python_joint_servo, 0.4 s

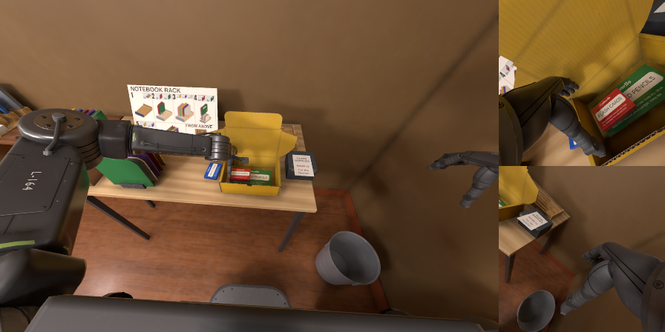R joints -59 69 81 128 83 -78 18, 364 -438 295, 0 0 -100, 100 0 0, 81, tips 13 -10 103, 18 89 104, 3 90 105, -11 90 102, -24 88 86. L joints 93 32 -115 103 45 -58 87, 559 91 109, 1 1 -100, -100 6 -1, 81, tips 13 19 99, 18 -98 99, 3 -99 100, -10 -98 97, -24 -96 80. Torso joints 722. Base. Head 3 50. Camera 130 1 608, 64 3 -76, 5 -100 0
right.servo_j([-1.022, 1.212, 1.422, 2.227, 1.451, -1.361, 0.309])
right.gripper.move(0.081)
right.move_thumb(0.013, -0.010, 0.103)
right.move_index(0.018, 0.089, 0.104)
right.move_middle(0.003, 0.090, 0.105)
right.move_ring(-0.011, 0.090, 0.102)
right.move_little(-0.024, 0.088, 0.086)
left.servo_j([1.622, 0.559, -2.010, 1.794, 0.792, -1.018, 1.522])
left.gripper.move(0.081)
left.move_thumb(0.013, 0.019, 0.099)
left.move_index(0.018, -0.098, 0.099)
left.move_middle(0.003, -0.099, 0.100)
left.move_ring(-0.010, -0.098, 0.097)
left.move_little(-0.024, -0.096, 0.080)
torso.move(0.722)
base.move(0.000, 0.000, 0.000)
head.move(0.048, 0.868)

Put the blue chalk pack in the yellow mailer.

right.servo_j([-1.020, 1.215, 1.425, 2.223, 1.454, -1.365, 0.307])
left.servo_j([1.699, 0.800, -2.100, 1.793, 0.855, -0.823, 1.230])
left.move_thumb(0.013, 0.019, 0.098)
left.move_little(-0.024, -0.096, 0.079)
torso.move(0.720)
